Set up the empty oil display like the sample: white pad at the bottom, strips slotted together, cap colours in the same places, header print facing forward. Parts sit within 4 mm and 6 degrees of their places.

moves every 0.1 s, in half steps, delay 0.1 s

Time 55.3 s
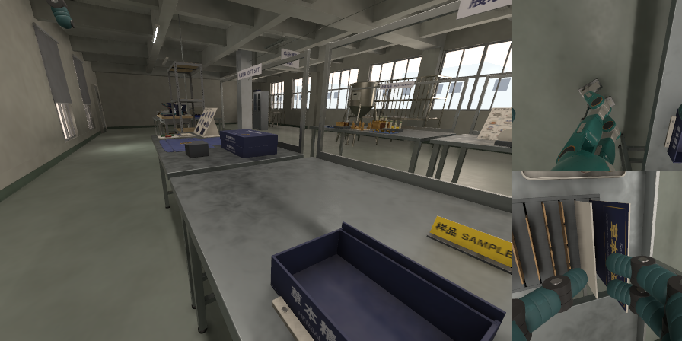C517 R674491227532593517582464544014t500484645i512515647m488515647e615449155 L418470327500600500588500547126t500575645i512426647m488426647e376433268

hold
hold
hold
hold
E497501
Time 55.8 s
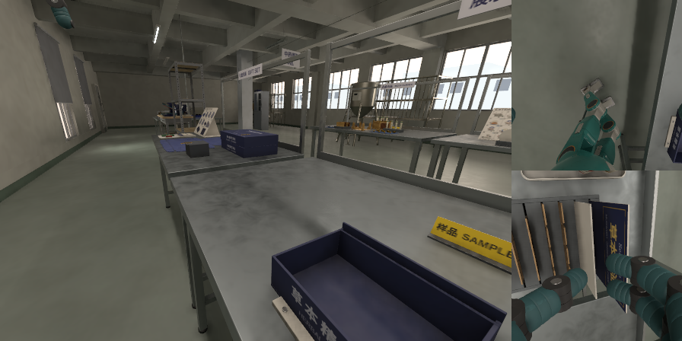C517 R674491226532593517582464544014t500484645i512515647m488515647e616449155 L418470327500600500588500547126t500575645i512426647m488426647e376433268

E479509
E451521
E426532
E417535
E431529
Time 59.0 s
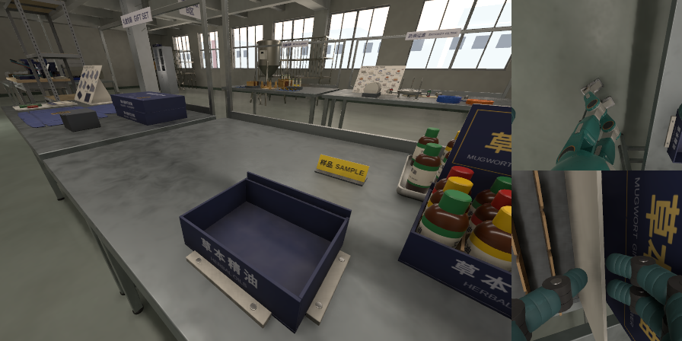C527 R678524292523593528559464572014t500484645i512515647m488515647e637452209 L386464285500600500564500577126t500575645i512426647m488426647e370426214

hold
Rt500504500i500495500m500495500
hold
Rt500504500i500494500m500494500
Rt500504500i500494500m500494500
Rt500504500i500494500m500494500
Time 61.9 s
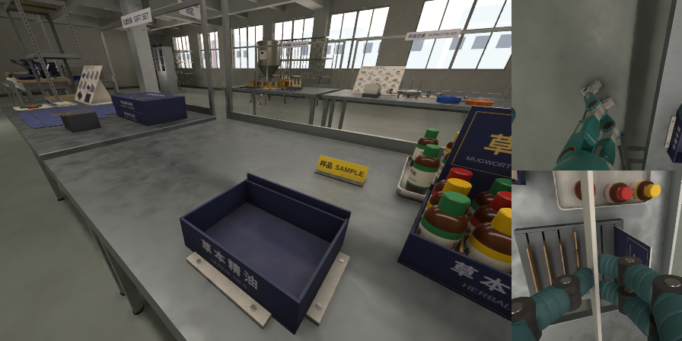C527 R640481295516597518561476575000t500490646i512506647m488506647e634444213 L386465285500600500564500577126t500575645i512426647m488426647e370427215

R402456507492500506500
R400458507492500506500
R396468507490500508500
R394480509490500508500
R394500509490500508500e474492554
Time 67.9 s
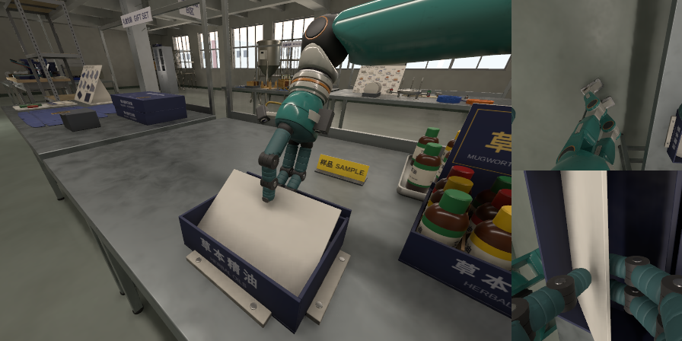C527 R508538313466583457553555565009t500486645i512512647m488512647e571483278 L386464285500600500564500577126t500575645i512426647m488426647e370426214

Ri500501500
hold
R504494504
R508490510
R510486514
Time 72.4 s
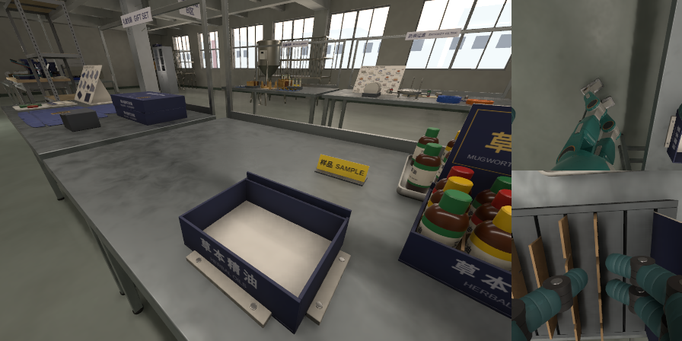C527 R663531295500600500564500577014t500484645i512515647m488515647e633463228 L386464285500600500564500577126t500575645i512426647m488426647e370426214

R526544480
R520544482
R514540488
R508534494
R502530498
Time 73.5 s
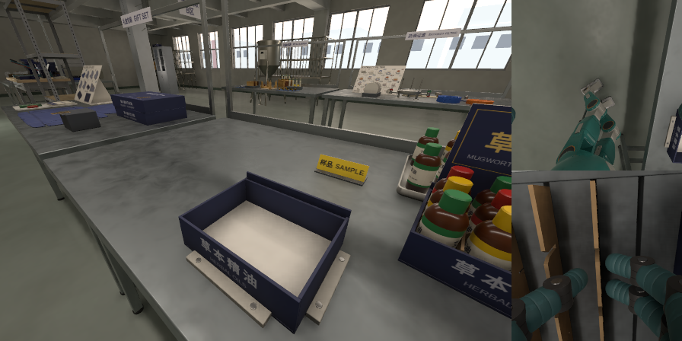C527 R668546291500600500564500577012t500485645i512514647m488514647e634470227 L386464285500600500564500577126t500575645i512426647m488426647e370426214

Rt500506499i500494499m500494499
Rt500506500i500494500m500494500
Rt500505500i500495500m500498500
Rt500507496i500494497m500494497
Rt500514492i500489494m500488494
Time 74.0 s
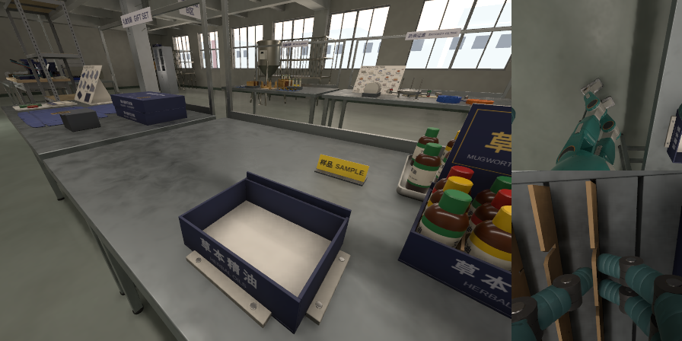C527 R668545291500600500564500577000t500491647i512508648m488508648e634470227 L386464285500600500564500577126t500575645i512426647m488426647e370426214

Rt500520488i500484491m500483491
R500496500
R500478500t500520489i500484492m500483492
R500458500
R498446500
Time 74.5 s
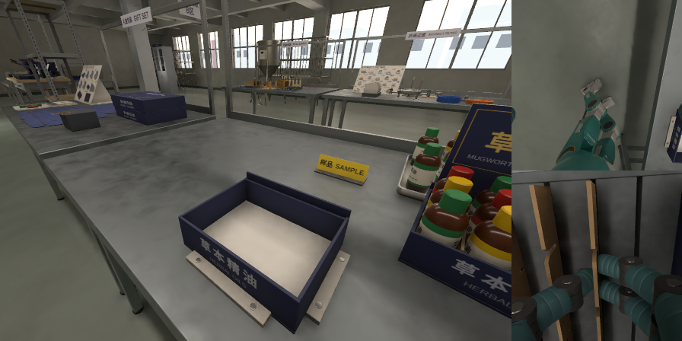C527 R669544291500600500564500577000t500492645i512506646m488507646e634470227 L386464285500600500564500577126t500575645i512426647m488426647e370426214

R494438500
R484420504
R472406506e500452486
R454402508
R440408508
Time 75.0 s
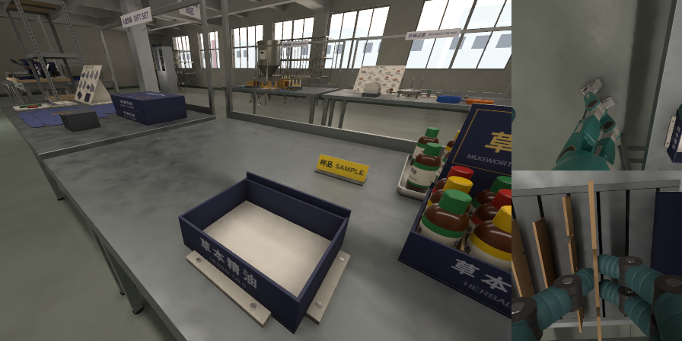C527 R665525292500600500563500577000t500492645i512506646m488506647e634460224 L386464285500600500564500577126t500575645i512426647m488426647e370426214

R424424511500500498500
R410438513
R402446513
R400448515500500500500
R400450515500500498500
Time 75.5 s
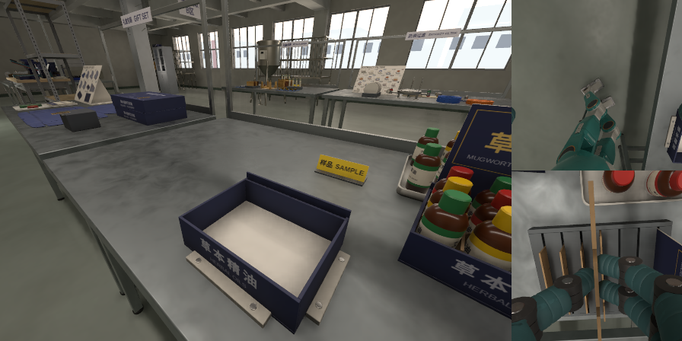C527 R644505295501600500563499577000t500492645i512506646m488506647e634452221 L386464285500600500564500577126t500575645i512426647m488426647e370426215

R400450515
R400450515e486484532
R398452515500500500500
R394468515500500498500
R390486515
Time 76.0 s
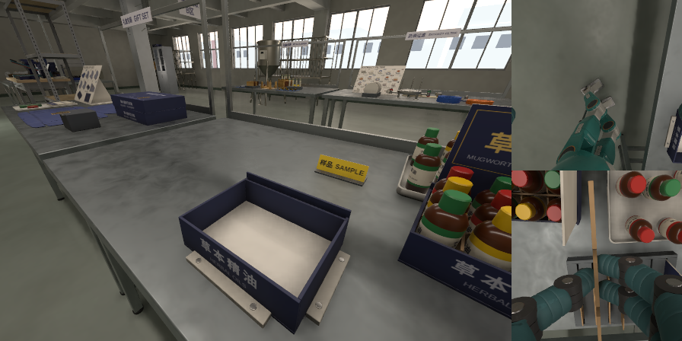C527 R617491299503600500563498577000t500492645i512506646m488506647e631449227 L386464285500600500564500577126t500575645i512426647m488426647e370426214

R390500515
R390510515500500500500
R390522515e468506556
R392532513500500498500
R394536513
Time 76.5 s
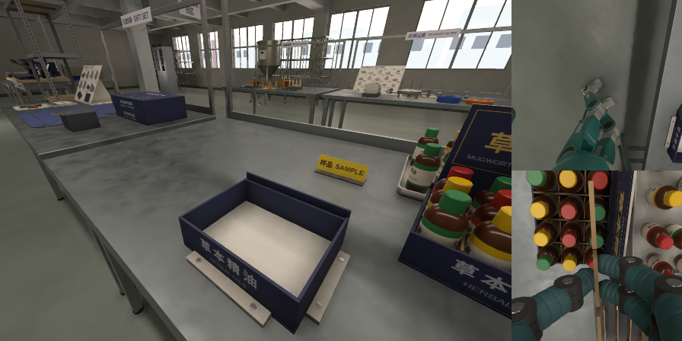C527 R588492303505600500563497577000t500492645i512506646m488506647e624450242 L386464285500600500564500577126t500575645i512426647m488426647e370426215

R396540513
R394538515502500500500
R394538515502500498500
R394538513
R394538513e432514558
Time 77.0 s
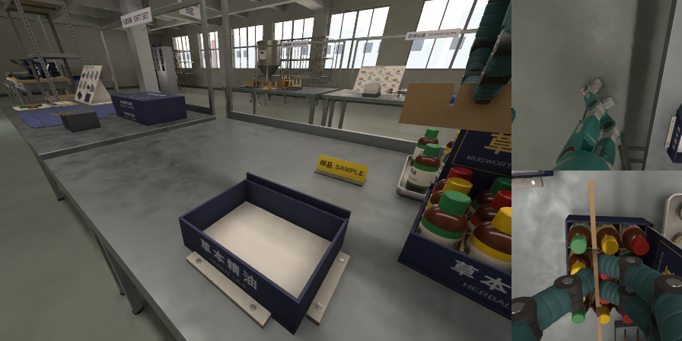C527 R559503307507600500563495577000t500492645i512506646m488506647e611455259 L386464285500600500564500577126t500575645i512426647m488426647e370427215

R396538513500498500500e426512553
R396538515500500498500
R394536515502500498500
R394540513
R394538513
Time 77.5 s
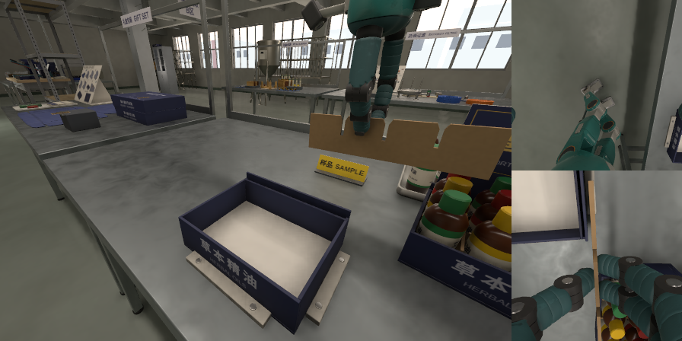C527 R531512311509600500563494577000t500492645i512506646m488506647e590460273 L386464285500600500564500577126t500575645i512426647m488426647e370426214

R396538513502500498500
R404540511
R418544511
R450548506e450520506
R482548502
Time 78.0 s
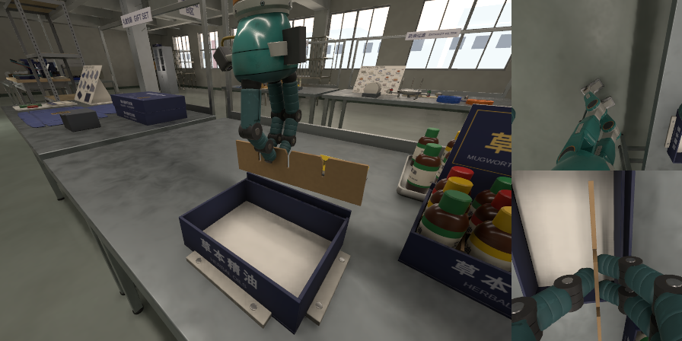C527 R505523315510599500563493577000t500492645i512506646m488506647e565466280 L386464285500600500564500577126t500575645i512426647m488426647e370426214

R500530500
hold
hold
hold
R498508502498498500500
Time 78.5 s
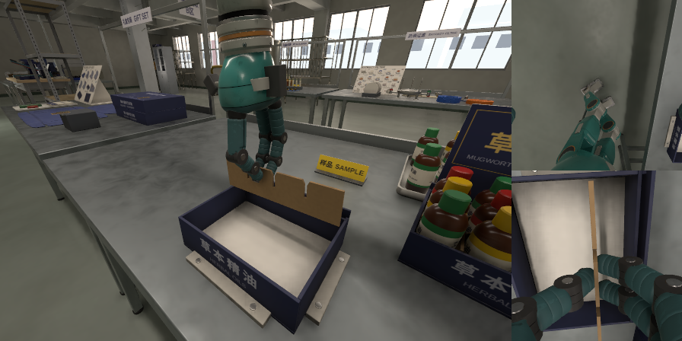C527 R503530315510599501563493577000t500492645i512506646m488506647e563469280 L386464285500600500564500577126t500575645i512426647m488426647e370426214

R498516504496498500500
R498520504494500500500
R498516502
R498512502498500502500
R496506504
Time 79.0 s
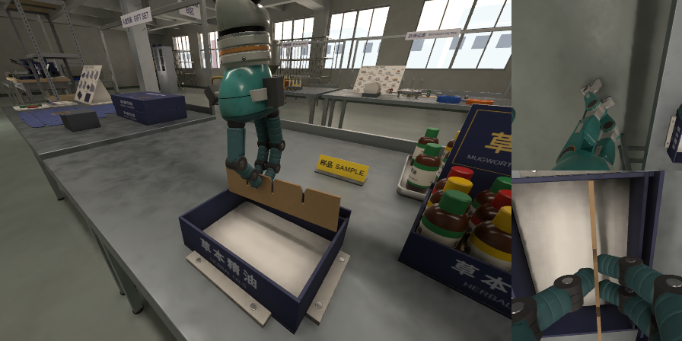C527 R502534316510599497563496578000t500492645i512506646m488506647e561471280 L386464285500600500564500577126t500575645i512426647m488426647e370426214

R496504504
R496502504
R500504500504500504500
R502506498506500508500
R504508496506500508500
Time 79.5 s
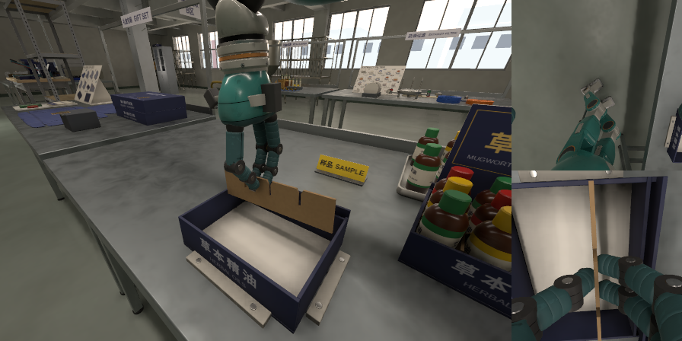C527 R501535317508600498563496578000t500492645i512506646m488506646e561472280 L386464285500600500564500577126t500575645i512426647m488426647e370426214

R504512496504500506500
R502518498502500504500
R502524500
R502528500
R500530498
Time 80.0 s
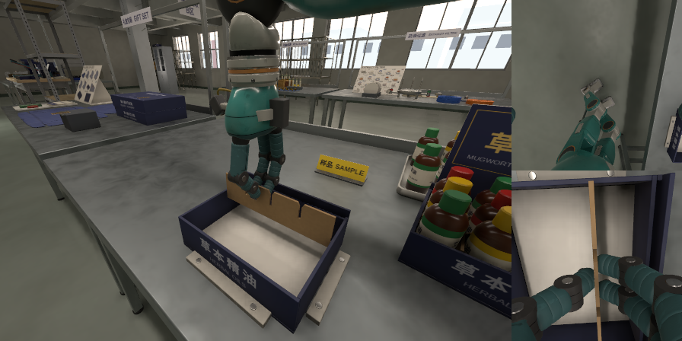C527 R502539316503600502563497578000t500492645i512506646m488506647e565475280 L386464285500600500564500577126t500575645i512426647m488426647e370426214

R500530500
R500528500
R500518500
Rt500514493i500488494m500487494
R500500500t500505498i500496498m500495498
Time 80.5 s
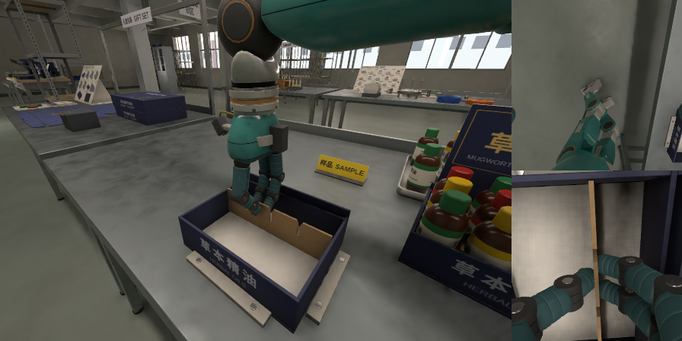C527 R502546316504600501563497578000t500492645i512506646m488506647e565479279 L386464285500600500564500577126t500575645i512426647m488426647e370426214

Rt500499500i500501500m500501500
Rt500498500i500502500m500502500
Rt500497500i500503500m500503500
Rt500496500i500504500m500504500
Rt500494500i500506500m500506500
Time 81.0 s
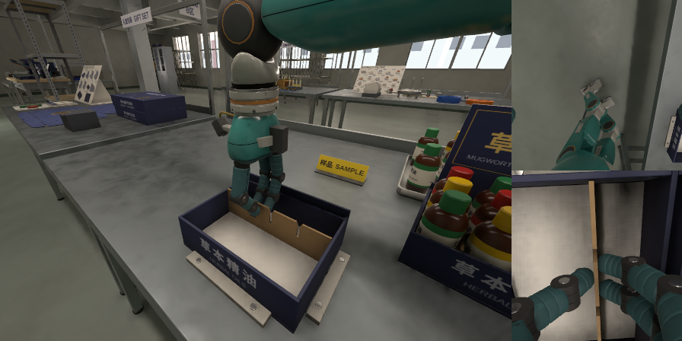C527 R502546316504600501563497578002t500489645i512509647m488509647e565479279 L386464285500600500564500577126t500575645i512426647m488426647e370426214

Rt500496500
hold
hold
hold
hold
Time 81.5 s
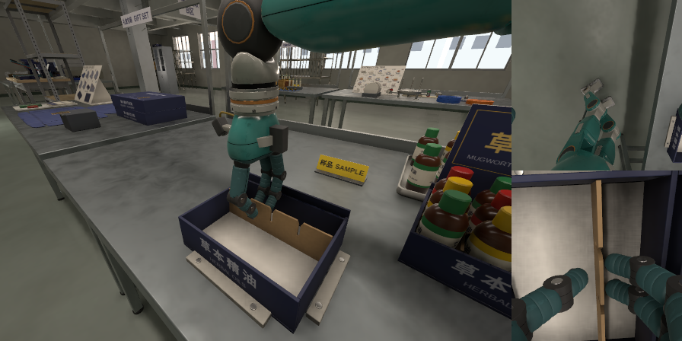C527 R502546316504600501563497578013t500484645i512515647m488514647e565479279 L386464285500600500564500577126t500575645i512426647m488426647e370426214

hold
hold
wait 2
Rt500501500i500499500m500498500
Rt500502499i500498499m500497499
Rt500509496i500493497m500492497
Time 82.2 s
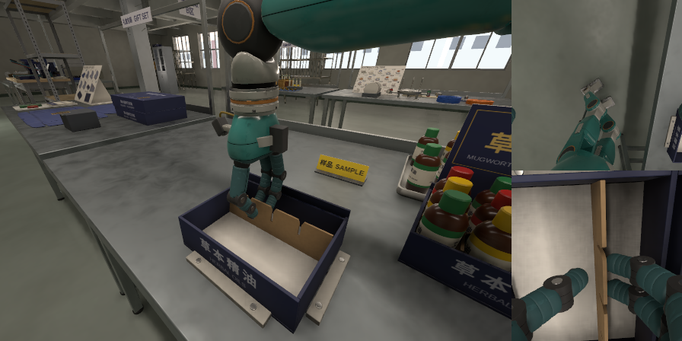C527 R502546316504600501563497578012t500485645i512515647m488514647e565479279 L386464285500600500564500577126t500575645i512426647m488426647e370426214

Rt500503499i500497499m500497499
Rt500509497i500493498m500493498
Rt500512494i500490496m500490495
Rt500498501i500501501m500501501
Rt500501500i500498500m500498500
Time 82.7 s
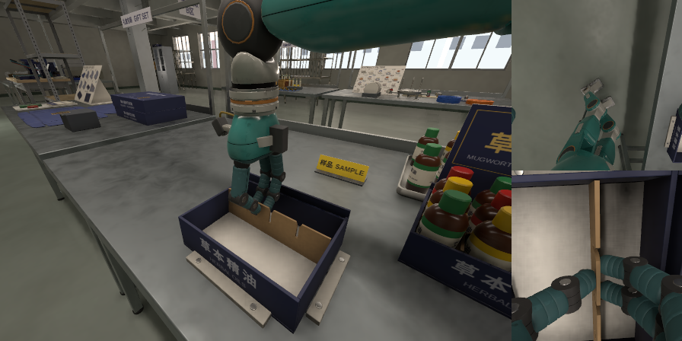C527 R502546316504600501563497578000t500492642i512508644m488507645e565479279 L386464285500600500564500577126t500575645i512426647m488426647e370426214

Rt500507497i500495498m500494498
Rt500507497
Rt500506498i500495498
Rt500504499i500497499m500496499
Rt500503499m500497499
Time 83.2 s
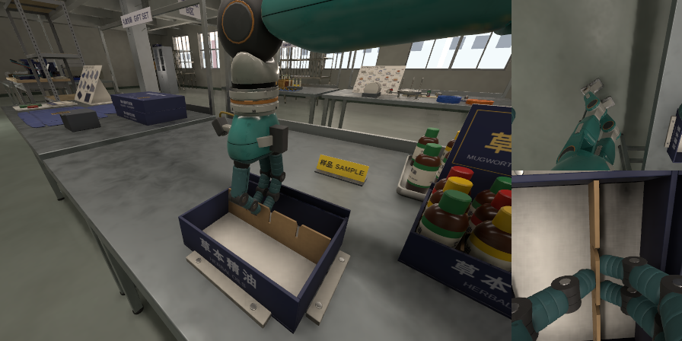C527 R502546316504600501563497578000t500492643i512508645m488507645e565479279 L386464285500600500564500577126t500575645i512426647m488426647e370426214

Rt500502500i500499500m500498500
Rt500501500m500499500
Rt500499501i500501501m500499500
Rt500504498i500496499m500495498
R500500500t500511494i500490496m500490495
R500498500502498498500t500516491i500487493m500486493
R498496500506496496500i500488494m500487494
R498496500508496496500t500516492i500487494m500487494
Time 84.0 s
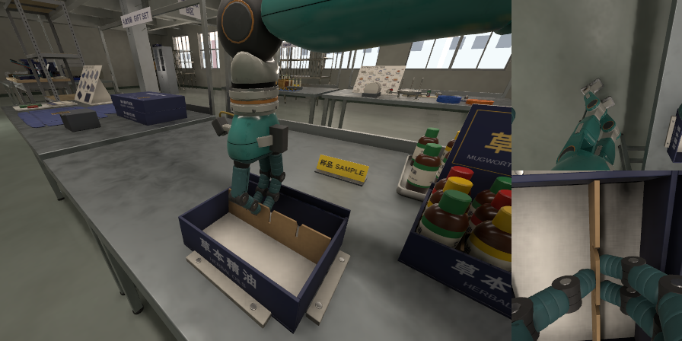C527 R502546316504600502562496578000t500492643i512508645m488507645e565479279 L386464285500600500564500577126t500575645i512426647m488426647e370426214

R498498500508496494500i500488495
R500500500506496496500
R500504500i500487494
R500504500
hold
